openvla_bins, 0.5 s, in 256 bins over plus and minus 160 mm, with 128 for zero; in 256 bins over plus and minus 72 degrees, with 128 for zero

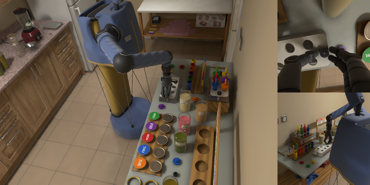R 232 8 1889, 10 73 68, -49 63 -60, 30, tips 0 -27 177, 15 25 178, -15 26 178. Base. Camera 1397, -11 -73 -68

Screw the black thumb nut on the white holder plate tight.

126 128 128 119 62 67 50 128 128 128 128 128 128 128 128 128 128 128 128
